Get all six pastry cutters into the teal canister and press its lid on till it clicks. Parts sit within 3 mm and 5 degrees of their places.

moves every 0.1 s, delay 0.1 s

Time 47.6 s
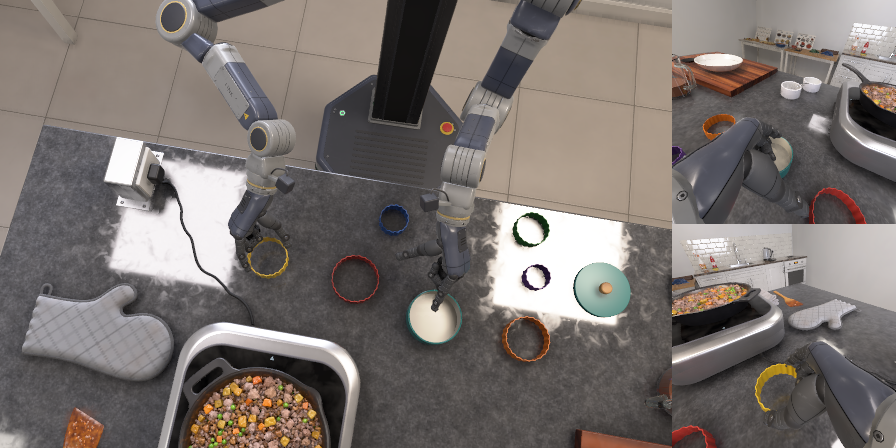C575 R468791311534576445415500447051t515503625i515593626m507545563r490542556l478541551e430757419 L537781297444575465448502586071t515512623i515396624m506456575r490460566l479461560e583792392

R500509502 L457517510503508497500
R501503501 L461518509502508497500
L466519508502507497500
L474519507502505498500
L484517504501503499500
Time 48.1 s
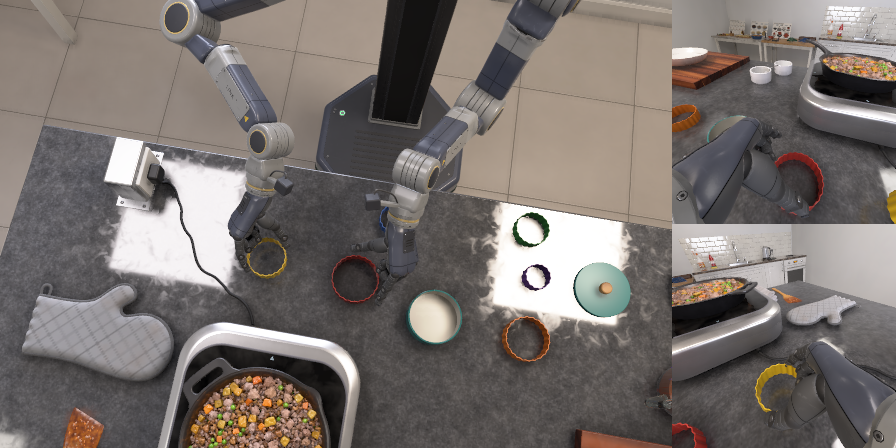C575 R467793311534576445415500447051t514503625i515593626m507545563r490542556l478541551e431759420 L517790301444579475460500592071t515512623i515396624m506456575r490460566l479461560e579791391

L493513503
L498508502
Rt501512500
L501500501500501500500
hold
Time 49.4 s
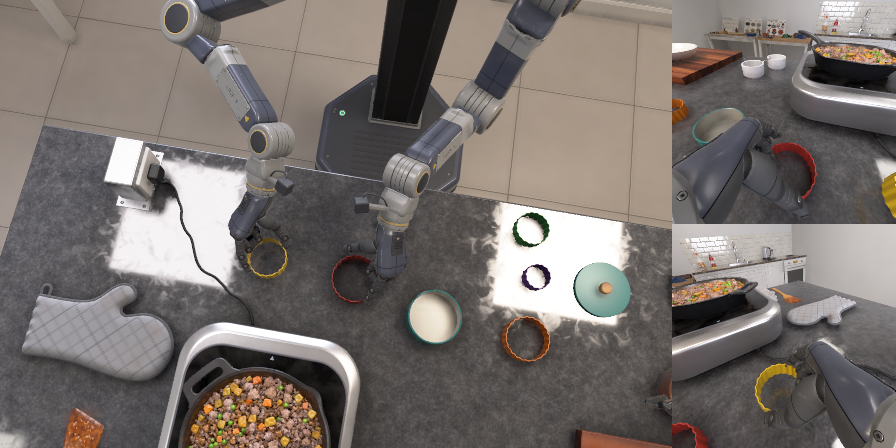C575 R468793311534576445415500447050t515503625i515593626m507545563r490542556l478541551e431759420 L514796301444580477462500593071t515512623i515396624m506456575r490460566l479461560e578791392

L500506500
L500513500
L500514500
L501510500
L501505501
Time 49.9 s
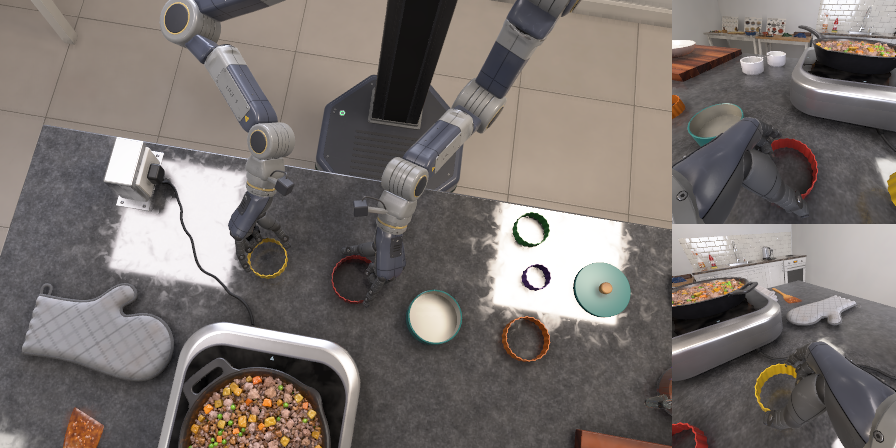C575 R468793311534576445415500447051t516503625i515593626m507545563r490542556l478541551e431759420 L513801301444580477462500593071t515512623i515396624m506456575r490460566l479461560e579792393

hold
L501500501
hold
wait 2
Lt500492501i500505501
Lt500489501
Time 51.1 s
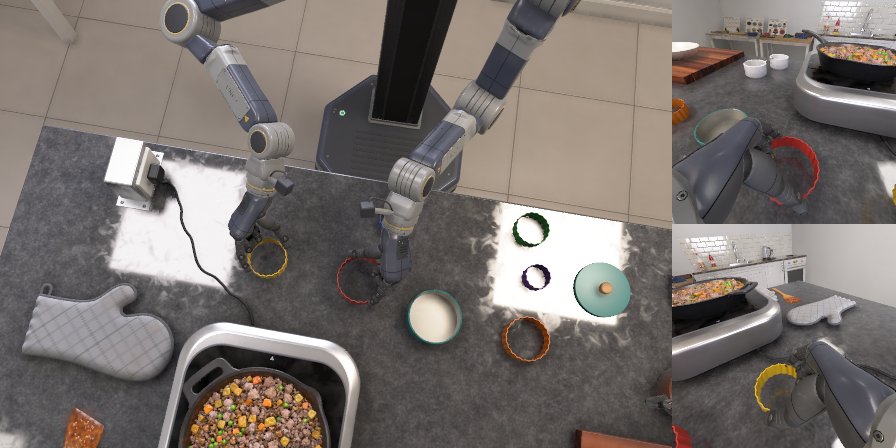C575 R467793311534576445415500447051t516503625i515593626m507545563r490542556l478541551e431759420 L519793298444579477461500592063t515508624i516402626m506456572r490460564l479461557e579791391

L540477481t500486503i500513502m500500497r500500497l501499498
L544481479i500506500m500500497r500500497l501500498
L499500502t499509497i499490497m500500504r500500503l500500503
Rt499512500 Lt499509497i499490497
Lt500506498
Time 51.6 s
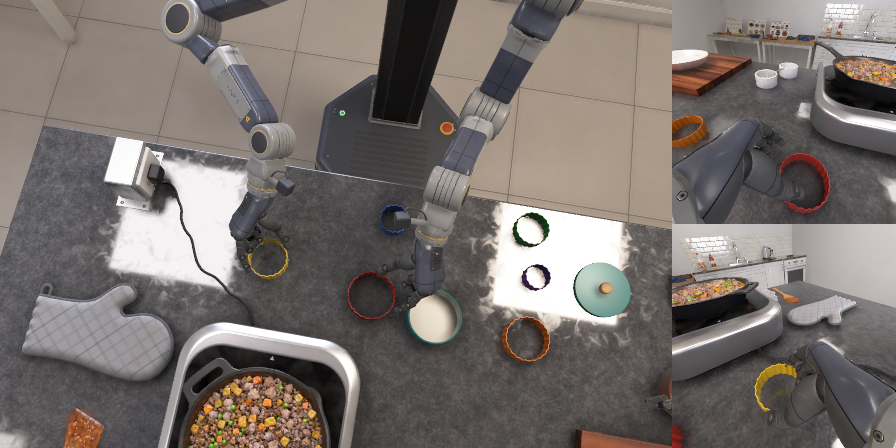C575 R468793311534576445415500447051t516503625i515593626m507545563r490542556l478541551e431759420 L527788294444579477461499592053t515501625i515407626m506457573r490461565l479461558e581790389

Lt500499500i500501500m500500501r500499501
Lt500491501i500509501m500500498r500499498l500500499
Lt500502500i500498500m500500501r500500501l500500501
L499496500t500512498i500487498m500500501r500500501
Rt501511500 L496491500500499500500t500515498i500484498l500500501
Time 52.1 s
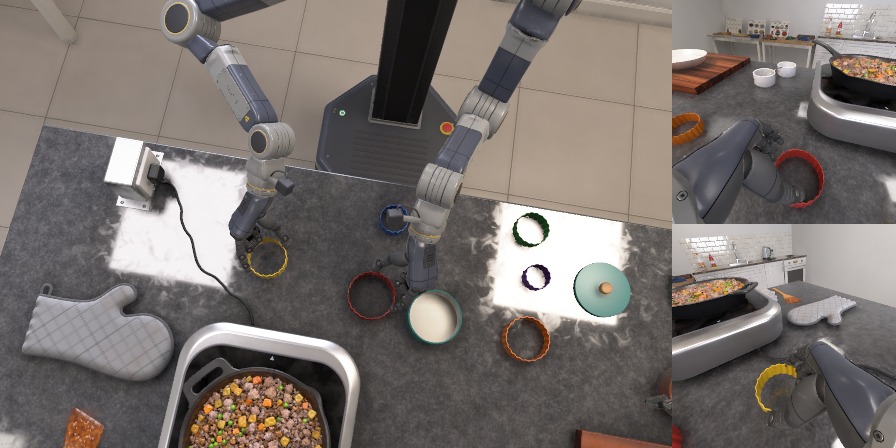C575 R468793311534576445415500447050t514503625i515593626m507545563r490542556l478541551e431759420 L527788294444579477461500592051t515499625i515408626m506456574r490460565l479461559e581790389

L492499500500497500500
L488514498500496500500
L490520498499497500500
L495518499499498500500
L499512500
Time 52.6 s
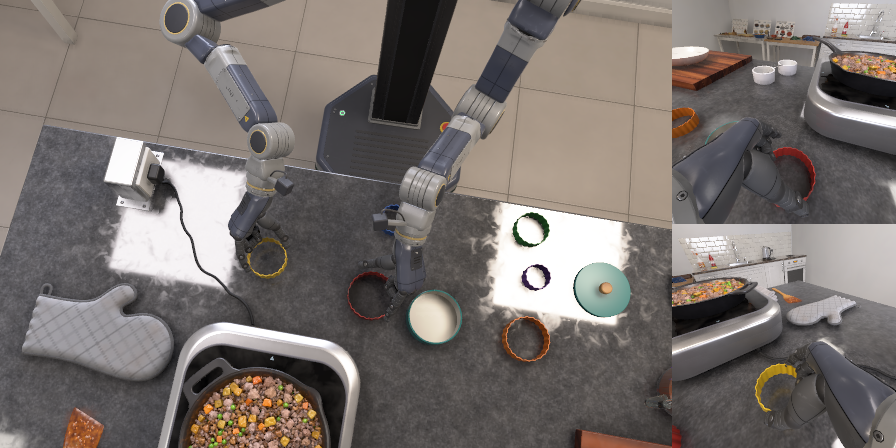C575 R467793311534576445415500447050t515503625i515593626m507545563r490542556l478541551e431759420 L522793293445579474457500590070t515512623i515396624m506456575r490460566l479461560e578789388

L500507501
hold
hold
Rt502512500
hold
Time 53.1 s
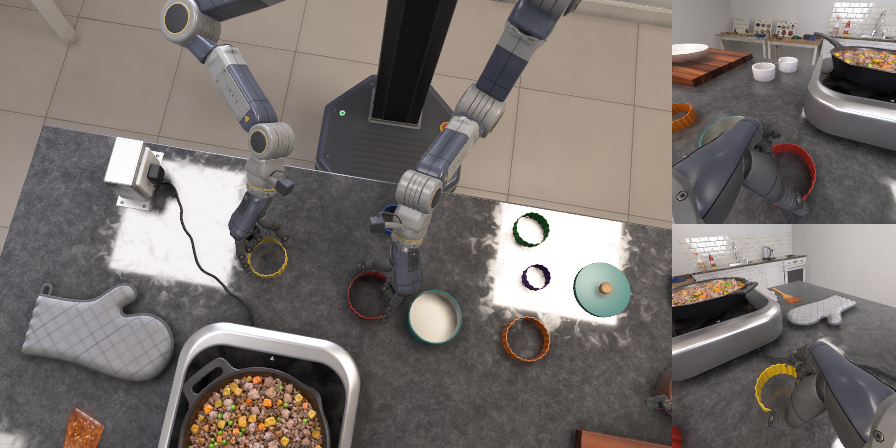C575 R468793311534576445415500447050t515503625i515593626m507545563r490542556l478541551e431759420 L522796292445579473456500590070t515512623i515396624m506456575r490460566l479461560e579790390

hold
hold
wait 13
Rt499511500
hold
hold
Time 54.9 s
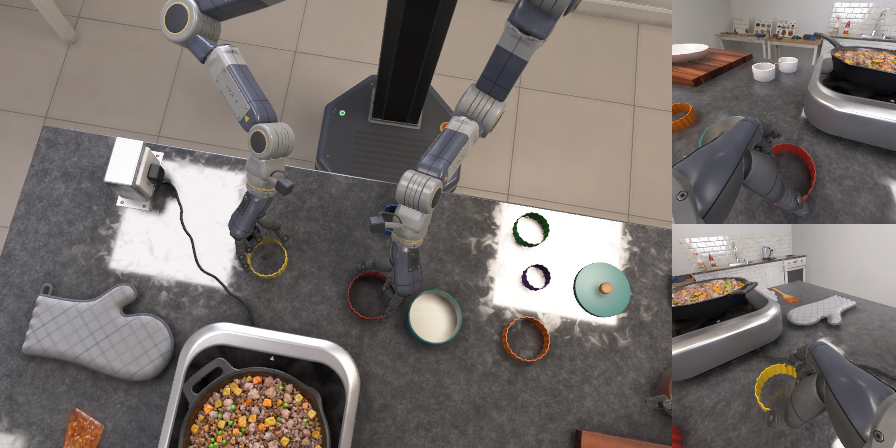C575 R468793311534576445415500447050t515503624i515593626m507545563r490542556l478541551e431759420 L522796292445579473456500590070t515512623i515396624m506456575r490460566l479461560e579790390

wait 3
Rt501512501
hold
L501501501
L501507501501499499500
L500513501
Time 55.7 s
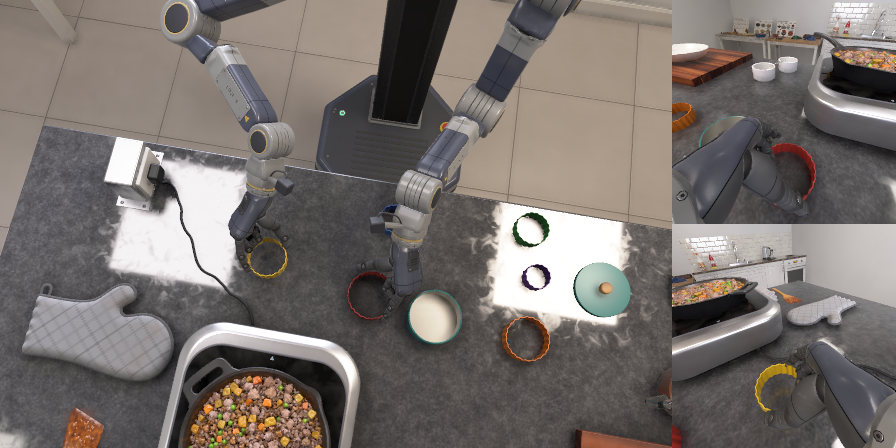C575 R468793311534576445415500447050t515503625i515593626m507545563r490542556l478541551e431759420 L522796292446580473456500590070t515512623i515396624m506456575r490460566l479461560e579790390

L500513501501500499500
L501510501
L501504500
hold
hold
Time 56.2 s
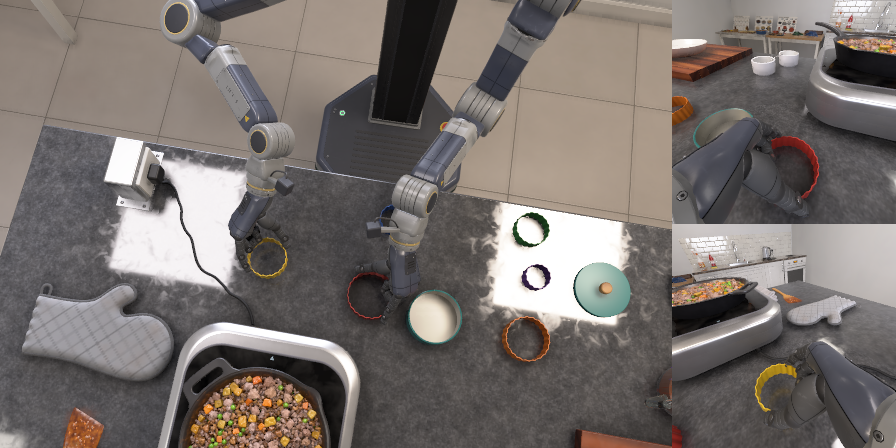C575 R468793311534576445415500447050t515503625i515593626m507545563r490542556l478541551e431759420 L521802292447581474456500590070t515512623i515396624m506456575r490460566l479461560e579790390

Lt500494502i500502501
Lt500491501i500505501
Lt500494501
L502495501t499495501m500500499
L502489501t500491503i501509503m500500497r500500497l500500498
L501483501t500485503i500513503l501500497
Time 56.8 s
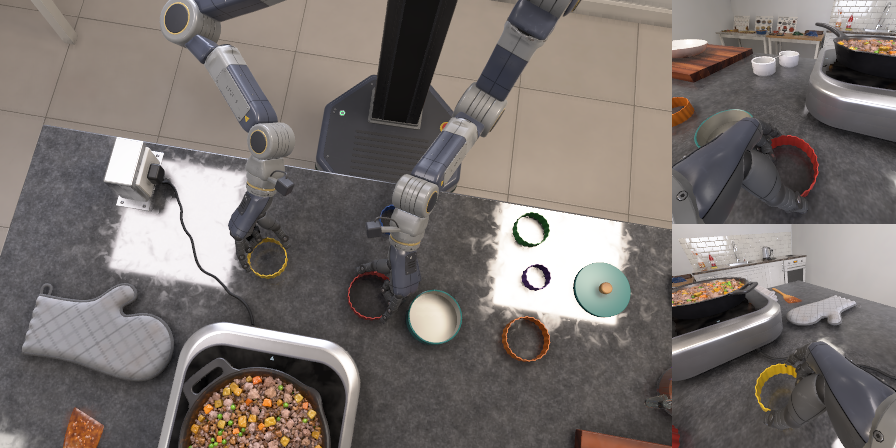C575 R468793311534576445415500447050t515503625i515593626m507545563r490542556l478541551e431759420 L522800292447581474456499590066t515509624i515398624m506456574r490460566l479461560e579790390

L500480501m500500497r500500497
L501486501t501485502i500515503m500500497r500500497l501499497
Lm500500497r500500497
Lm500500497r500500497l500500498
Rt502511500 L501499501i500514503m500500497r500500497l500500498
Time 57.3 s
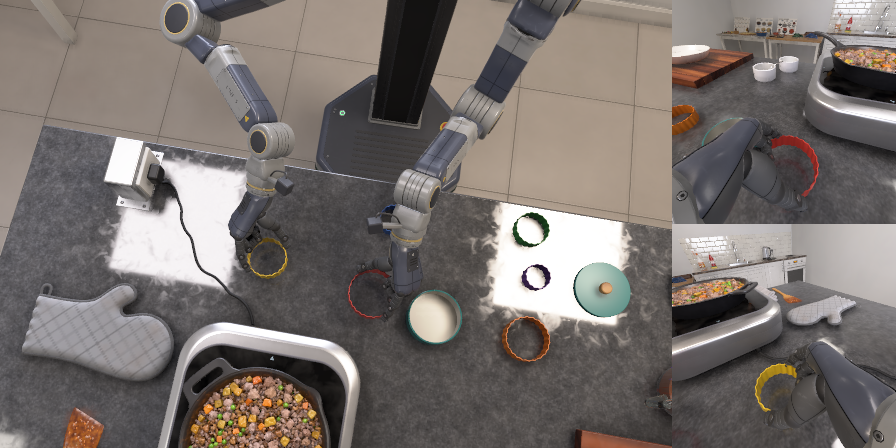C575 R467793311534576445415500447050t515503625i515593626m507545563r490542556l478541551e431759420 L521794292447581474456500590064t515507624i515399625m506456569r490460561l479460555e578789388

hold
L503492500m500500497r500499497l500499498
L507484499
L518482495m500500497l500499498
L529484490m500499498r499499499
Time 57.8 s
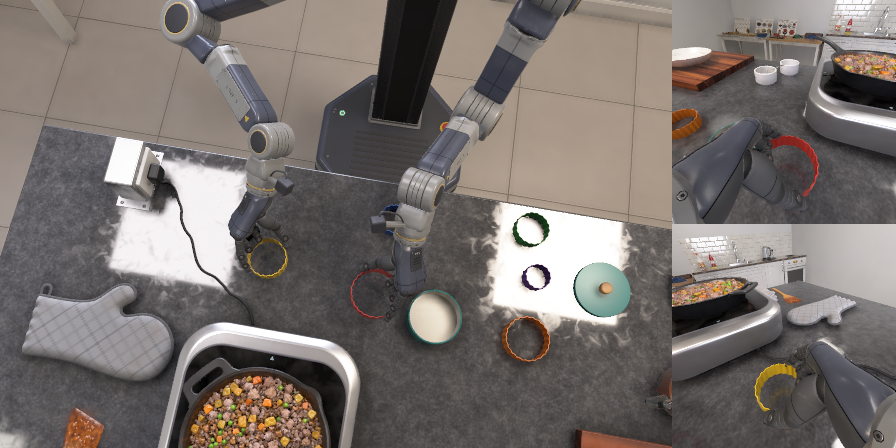C575 R467793311534576445415500447050t516503625i515593626m507545563r490542556l478541551e431759420 L525789291447581474456500590064t515507624i515398625m506456565r491459557l479459552e578788387

L538488487
L543494486
Rt499512500 L542500487m500499499r500499499l500499499
L537503488
L530506490
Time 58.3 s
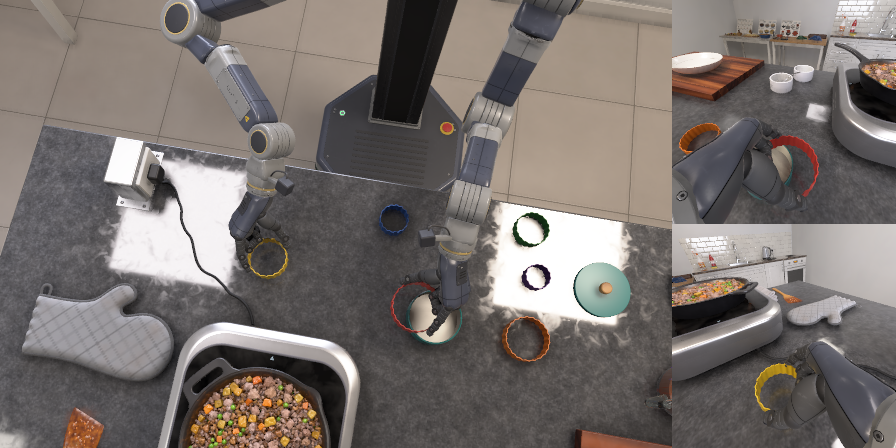C575 R468793311534576445415500447050t516503625i515593626m507545563r490542556l478541551e431759420 L544787284447581474456499590065t515507624i515398625m506455563r490458556l478458551e582788384

L522508493
L514507497
L507505499
L502503500
hold
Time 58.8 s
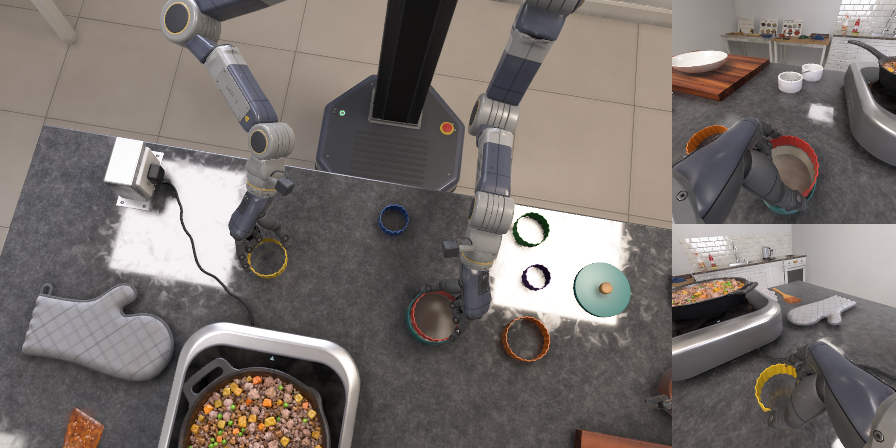C575 R468793311534576445415500447050t515503625i515593626m507545563r490542556l478541551e431759420 L553790281447581474456499590065t515507624i515398625m506455563r490458556l478458551e586789385

hold
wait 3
L502500501
L502502502
L502504502
L501504501
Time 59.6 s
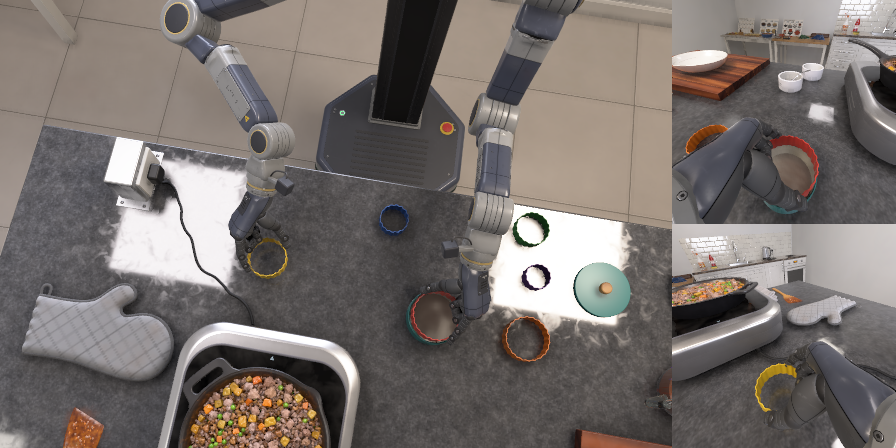C575 R468793311534576445415500447050t515503625i515593626m507545563r490542556l478541551e431759420 L553791281447581474456499590065t515507624i515398625m506455563r490458556l478458551e586789385

L501505501
L501505501
Rt502511500 L501505501
L501504501
L501504501
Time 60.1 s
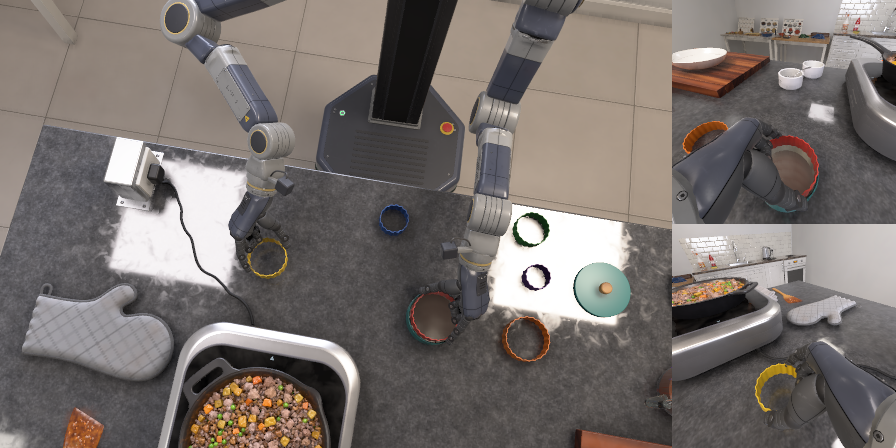C575 R468793311534576445415500447050t516503625i515593626m507545563r490542556l478541551e431759420 L553794281447581474456499590065t515507624i515398625m506455563r490458556l478458551e587790387

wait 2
Rt500512500
hold
Lt499489502i500511503r500499500
Lt500497501i500504501r500499500
Lt500501500i500499500r500501500
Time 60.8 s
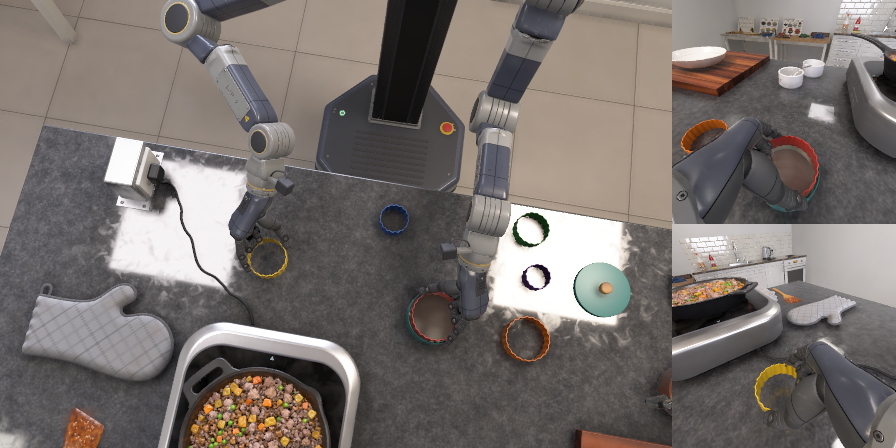C575 R468793311534576445415500447050t516503624i515593626m507545563r490542556l478541551e431759420 L553795281447581474456499590066t515508624i515398625m506455563r490457556l478458551e587790387

Lt500502500i500498499r500501500
Lt500502500i500497499
Rt499511501
Li500499500m500501502r500500502l500501501
Li500501500m500502506r500500504l500502504
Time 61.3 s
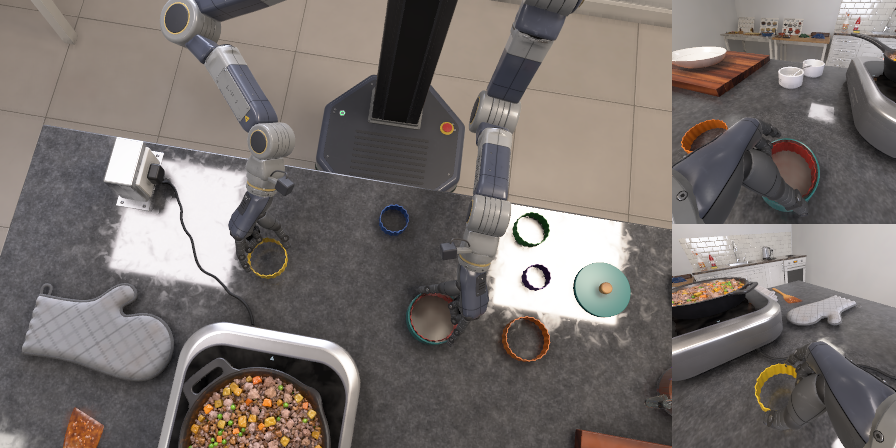C575 R468793311534576445415500447051t515503625i515593626m507545563r490542556l478541551e431759420 L553795281447581474456500590071t515511623i515395624m506455563r490458556l478458551e587790387

L501498501m500502507r500501503l501503504
L501490501i500501500m500501507r500501506l501502505
L502482501m500500506r500500504l500500503
L507482499499498500500r500500504l500500503
L515486497499496501500l500500503
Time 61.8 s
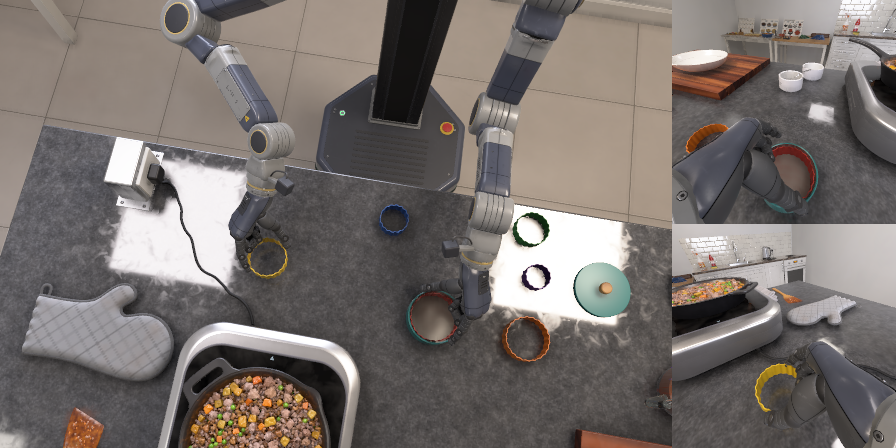C575 R468793311534576445415500447051t515503625i515593626m507545563r490542556l478541551e431759420 L554790281447581473455500589069t515511623i515396624m506457573r490459563l478460557e586789385

L527492496500494501500t500499500m500500501r500501503
L537496494500491501500m500500501r500500502
L544500492499489501500r500501502
L546503491499489501500
L547506491499489501500
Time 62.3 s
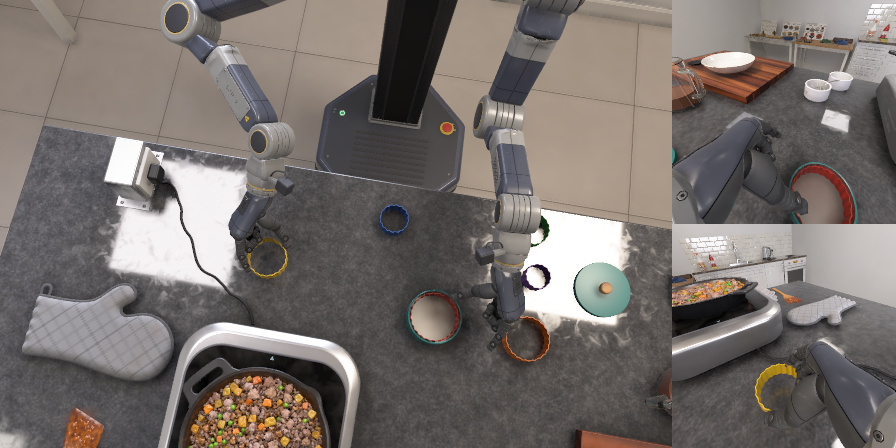C575 R468793311534576445415500447051t515503625i515593626m507545563r490542556l478541551e431759420 L572788277451579465442500581068t515510623i515396624m506457574r490460566l478461559e588789384

L546508492499488501500
L542509493499489501500
Rt501512500 L537509493499491500500
L529509495499493500500
L521509497499494501500
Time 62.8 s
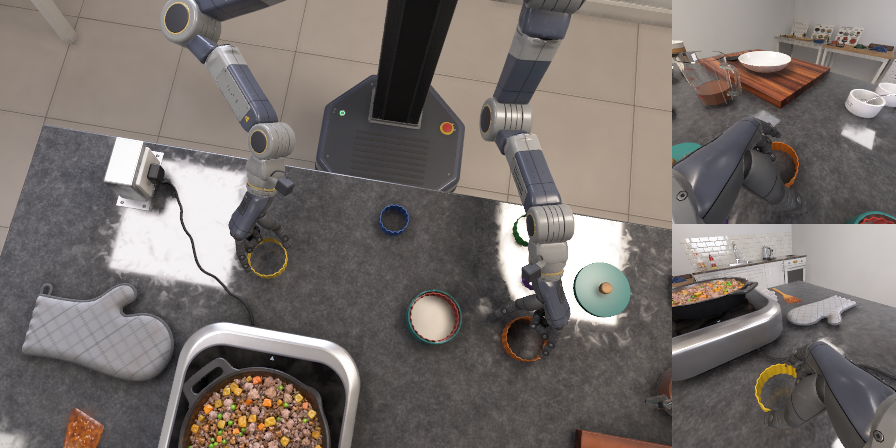C575 R468793311534576445415500447050t515503625i515593626m507545563r490542556l478541551e431759420 L595793272457578455427500569068t515510623i515396624m506457574r490460567l478461559e592790384

L512507499
L505505500
hold
L501500501
hold
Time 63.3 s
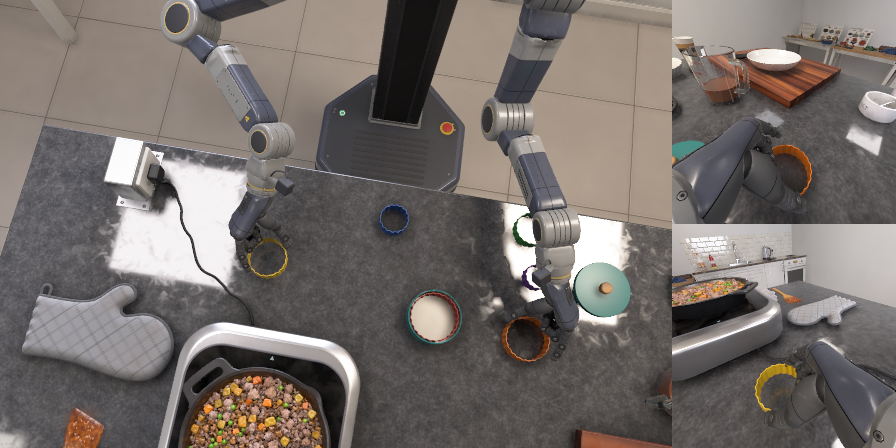C575 R468793311534576445415500447050t515503625i515593626m507545563r490542556l478541551e431759420 L599796271458578452425500566068t515510623i515396624m506457574r490460567l478461559e593790385

hold
hold
hold
hold
hold
hold
hold
hold
L501499501500499500500
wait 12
Rt502512500i500488500
hold
hold
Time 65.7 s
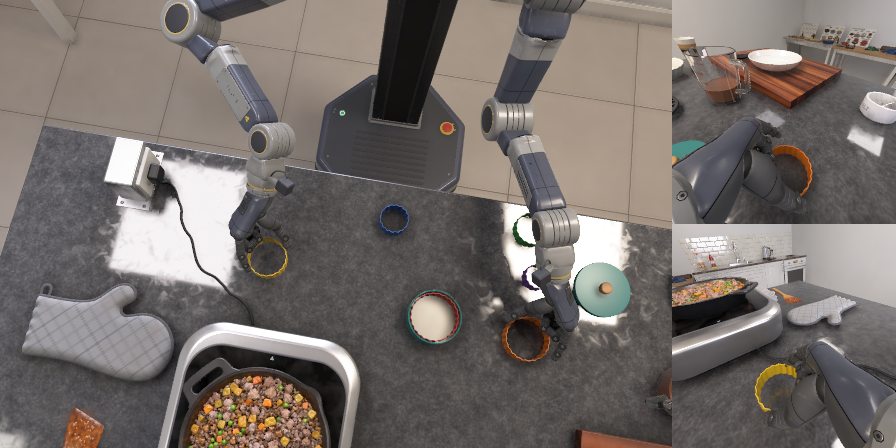C575 R468793311534576445415500447050t516503625i515593626m507545563r490542556l478541551e431759420 L599796271459578452424500565068t515510623i515396624m506457574r490460567l478461559e593790385

hold
hold
L500507501
L500513501
Rt499511500 L501513501500500499500
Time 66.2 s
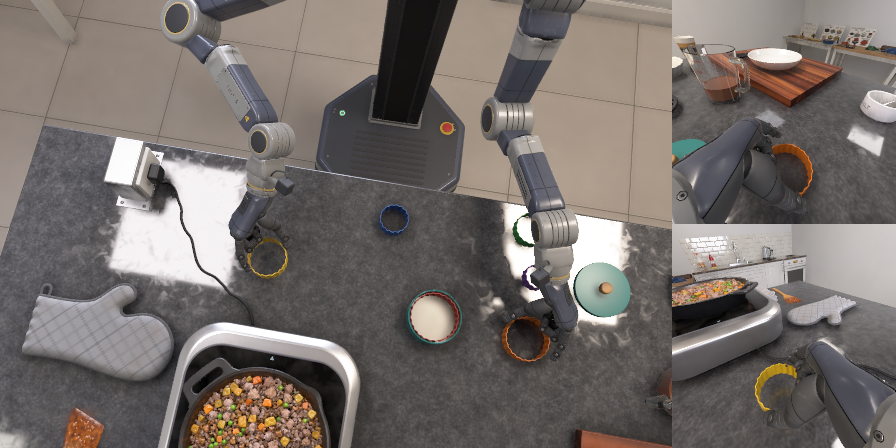C575 R468793311534576445415500447050t516503625i515593626m507545563r490542556l478541551e431759420 L599798271459578452424500565068t515510623i515396624m506457574r490460567l478461559e593790385

L501510501
L500505501
hold
L501500501
hold
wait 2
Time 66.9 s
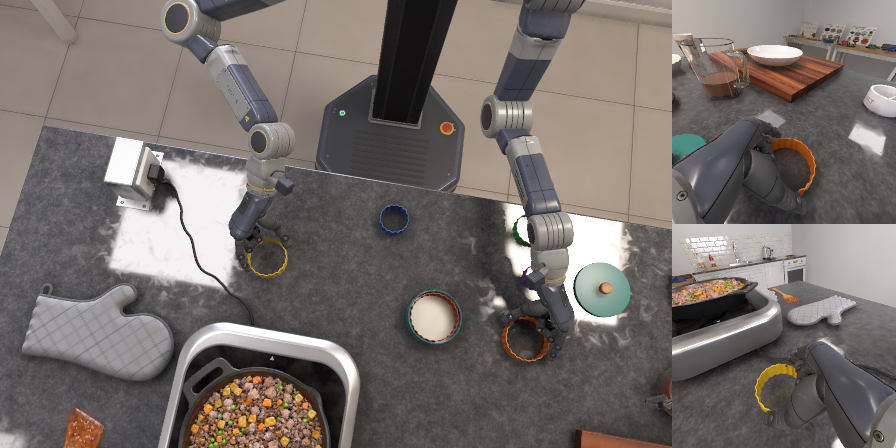C575 R468793311534576445415500447051t515503625i515592626m507545563r490542556l478541551e431759420 L599802271460578452424501565068t515510623i515396624m506457574r490460567l478461559e593791387

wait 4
Lt500499501i500502501
Lt500492501i500510502
Lt500491501
Lt500488500i500507500
Lt500499500i500501500
Lt500495501i500506501m500500499r500499498l501500499
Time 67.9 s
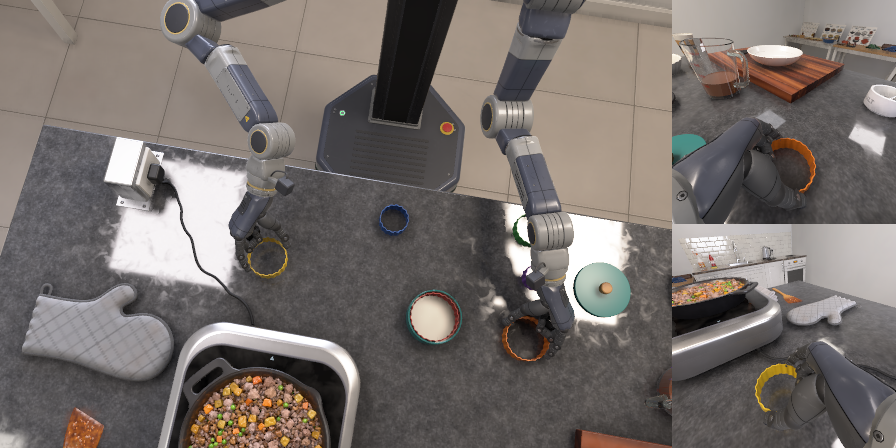C575 R468793311534576445415500447051t515503625i515592626m507545563r490542556l478541551e431759420 L599802271460578452424501565058t515503624i515403625m506457574r490460567l478461559e593791387

Lt500492502i500513503m500500497r500500497l501500497
Lt501487502i501514502
Lt501485502i501514502m500500497r500500497
Lm500500497r500500497l500500498
Li500513501m500500497l501500498
L498493501t500486501m500500497r500500497l501499498
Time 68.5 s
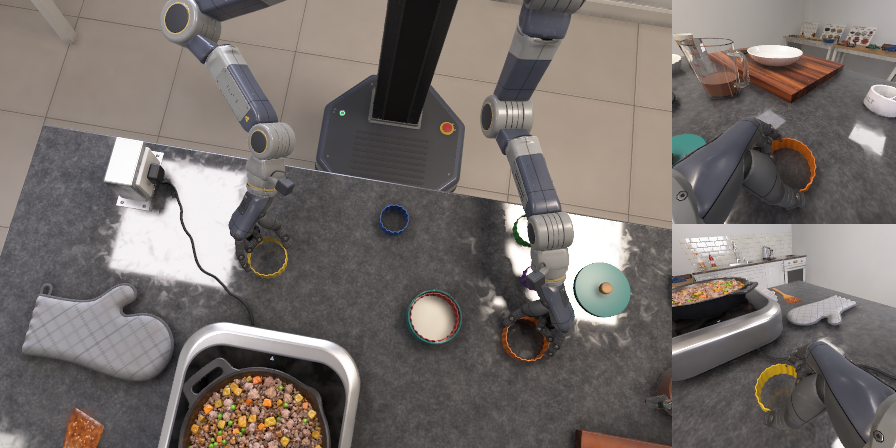C575 R468793311534576445415500447051t515503625i515592626m507545563r490542556l478541551e431759420 L599802271460578452424501565057t515503625i515405626m506457570r491460562l479461556e593791387

L494484502m500500497r500500497l500499498
L484477505
L471473508i501514501m500500497r499499497l500500498
L461474510
L455477511m500500497l500499498
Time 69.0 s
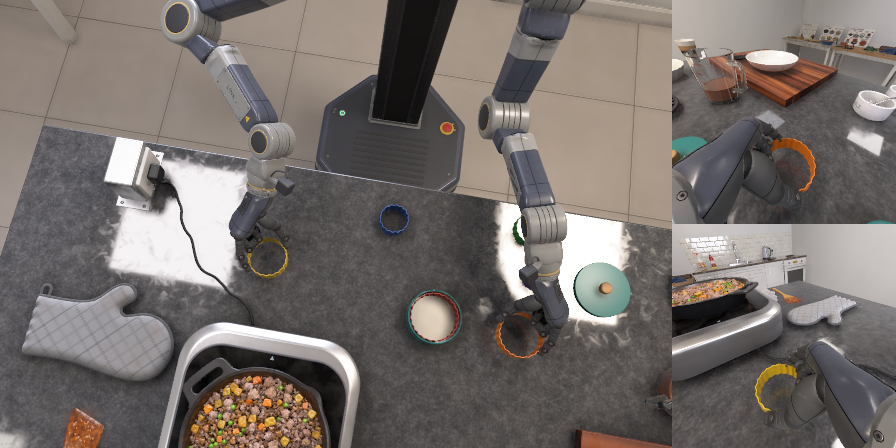C575 R468793311534576445415500447051t515503625i515592626m507545563r490542556l478541551e431759420 L589791273460578452424501565057t515503625i515404626m506456565r490460558l479460553e589790385

L451482512
Rt499512500 L449487513m500499498r500499499
L452493512
L456499511
L465507509r500498499l500499500
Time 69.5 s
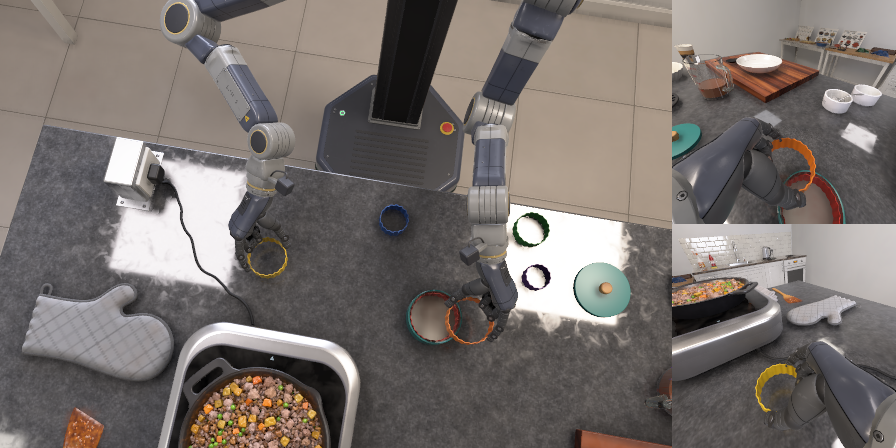C575 R468793311534576445415500447051t514503624i515592626m507545563r490542556l478541551e431759420 L562784279460578452424501565057t515503624i515405625m506456563r490459557l478459551e581788385

L477514507
L489514504
L496509502
L500505501
hold
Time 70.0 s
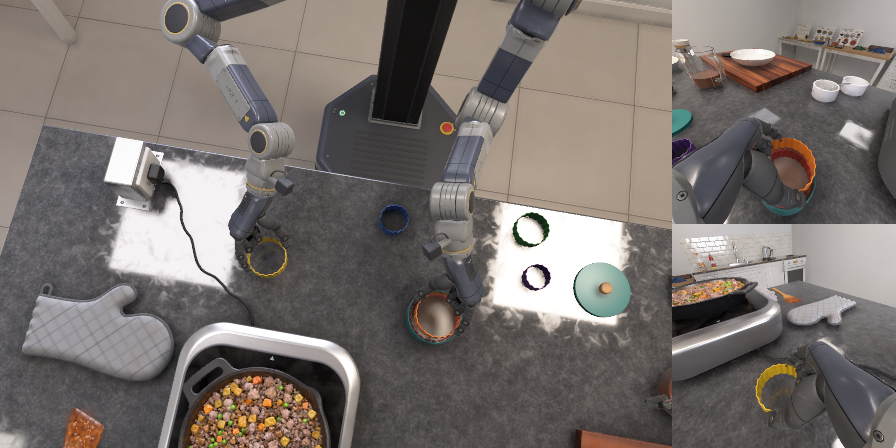C575 R468793311534576445415500447051t514503624i515592626m507545563r490542556l478541551e431759420 L553790282460578452424501565057t515503624i515405625m506455562r490457556l478458551e580789388

hold
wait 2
L502501501
Rt502512500 L502503501
L501505501
L501505501
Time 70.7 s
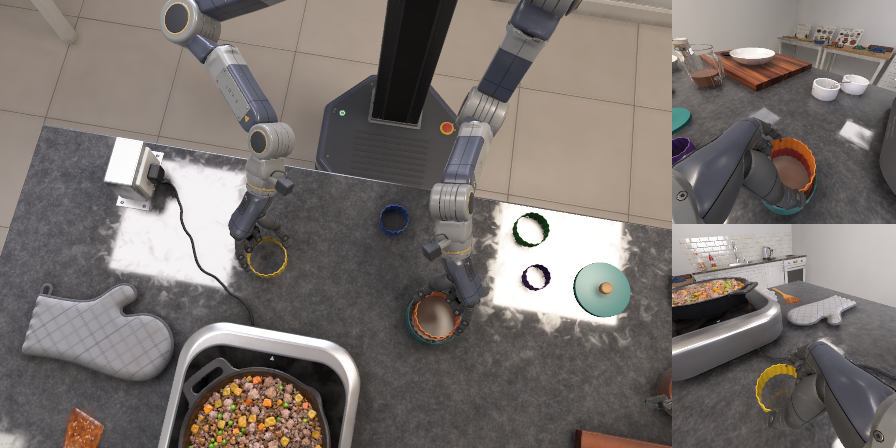C575 R468793311534576445415500447051t514503624i515592626m507545563r490542556l478541551e431759420 L553791282460578452424501565057t515503624i515405625m506455562r490457556l478458551e580790388

L501505501t502486501
L501505501
L501504501
L501504501
L501503501
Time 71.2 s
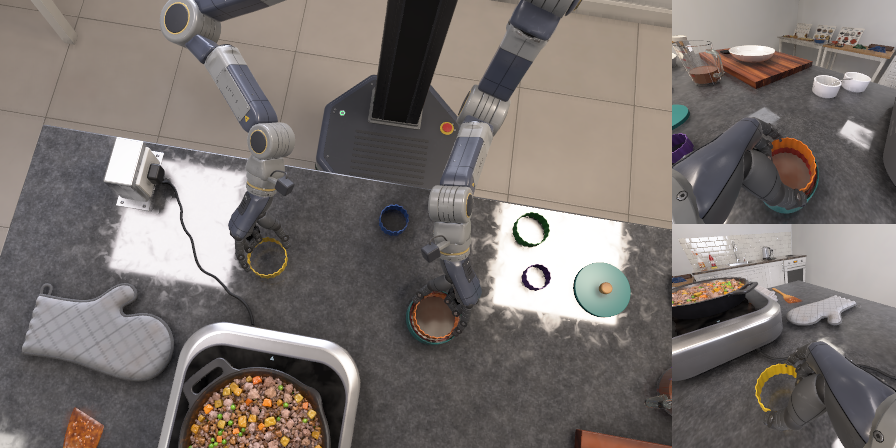C575 R468793311534576445415500447050t515503624i515592626m507545563r490542556l478541551e431759420 L553795282460578452424501565057t516503624i515405625m506455562r490457556l478458551e581790390

hold
Lt499487501
hold
Lt499489501i500512501
Rt500512500i501488501 Lt500495501i500505501
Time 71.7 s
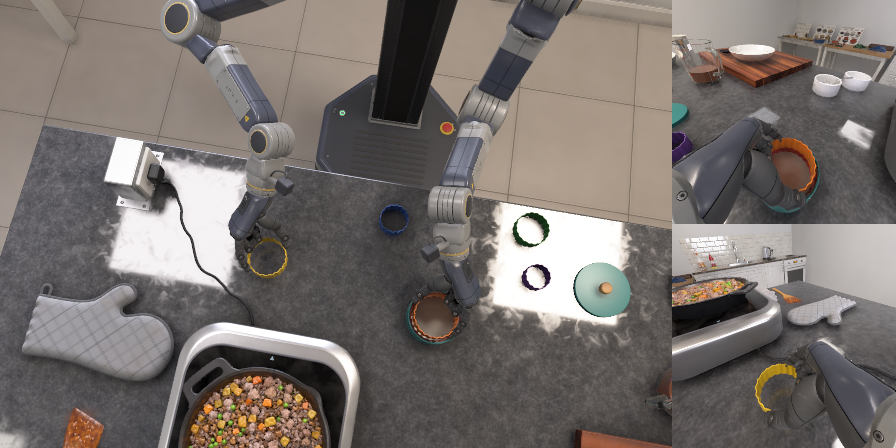C575 R468793311534576445415500447050t515503624i515592626m507545563r490542556l478541551e431759420 L553795282460578452424501565057t515503624i515405625m506455562r490457556l478458551e581790390

Lt501500500i500499500
Lt501502500i500498500
Lt501503500i500497500
Lt500503500i500497500
Lt500502500m500500501
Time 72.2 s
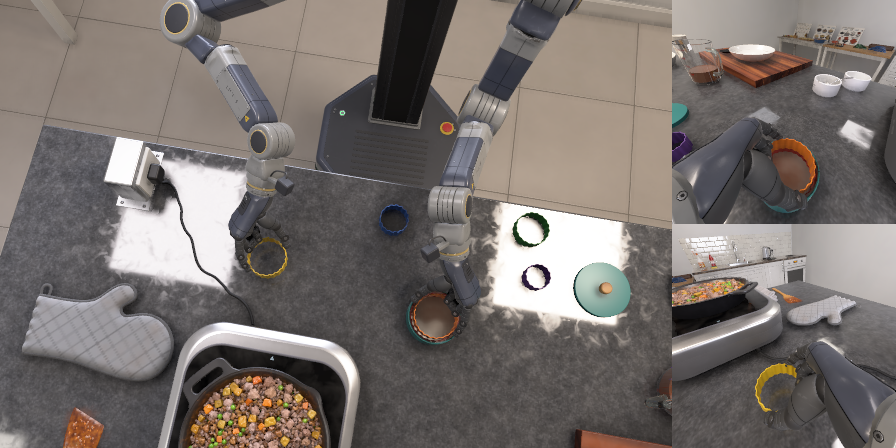C575 R468793311534576445415500447050t515503624i515593626m507545563r490542556l478541551e431759420 L553795282460578452424501565062t516506624i515401625m506455562r490457556l478458551e581790390

Lm500501505r500501502l500500503
Lt499500500m500501506r500502506l501502505
R506493499500499500500 L501492501m500500506r500502505l501503506
R513486496500498500500 L502482501m500500506r500503504l500501503
R525484492500496500500 L506481505m500500506r500502503l500500502
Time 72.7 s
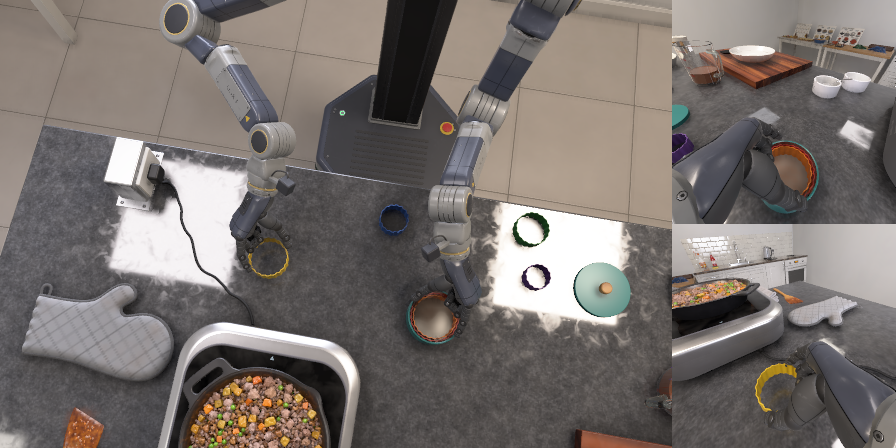C575 R470790310535576445416500446050t515503624i515593626m507545563r490542556l478541551e431758418 L553792282460578452424501565064t515507624i515400625m506456570r490460561l479460557e580790389

R537487488500494500500e507493471 L512486510500499501500r500501503l500500502
R545490485500493500500e510493465 L521492517l501501503
R549492483500492500500e515495463 L529495524499499501500r500500502
R550494483500492500500e519496463 L535498530r500499502
R551496483499492500500e521496464 L537500532499499501500
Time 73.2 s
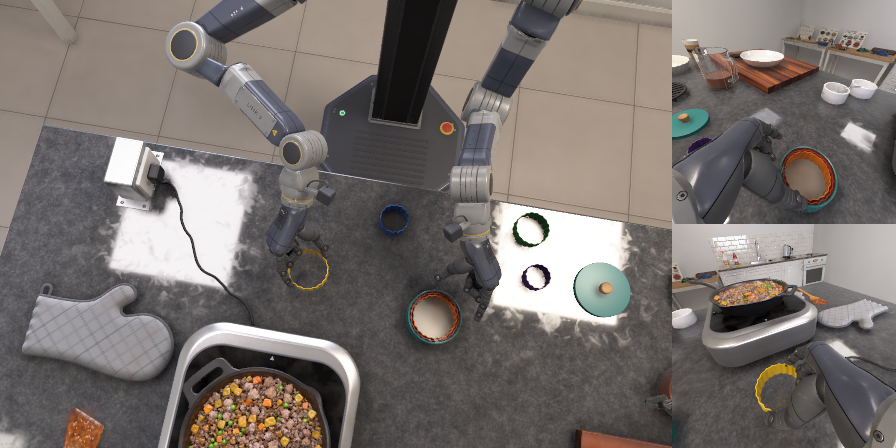C575 R491786303542576450423500436050t515503624i515593626m507545563r490542556l478541551e435756404 L563787290459577451423500564064t515507624i515400625m506456574r490461565l479461559e584793393

R551497483499492500500e524497466 L537502533499499501500
R550498482500492500500e526496467 L538503532499499501500
R550500482500491500500e528495469 L538504532499499501500
R550501483499491500500e530496471 L537505533499499501500
R550502483499492500500e532496473 L537506533499499501500
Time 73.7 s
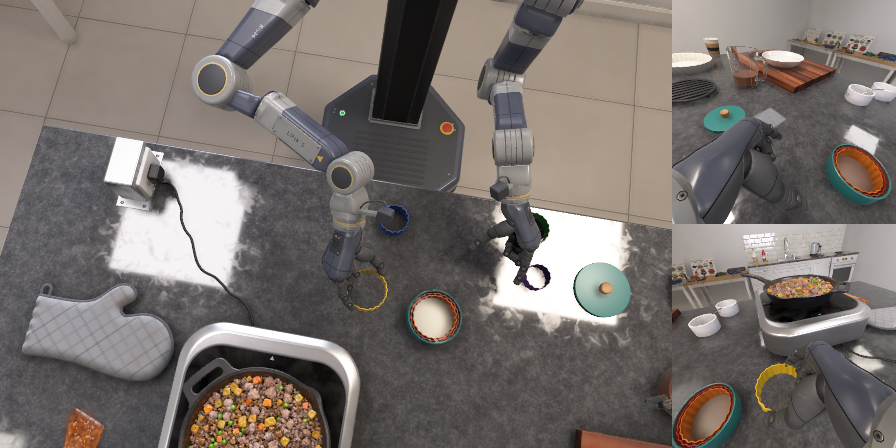C575 R520785293549576458435500424050t515503624i515593626m507545563r490542556l478541551e449753385 L584789308459575448422500562064t515507624i515400625m506456574r490460566l479461560e594799411

R549503483500492500500e534496475 L537507532499499501500
R546503484500492500500e533495479 L534507530
R541504486500493500500e532497483 L530507527499499501500
R532505489499495500500e527498487 L524508522
R524505492499496499500e521499491 L518508517
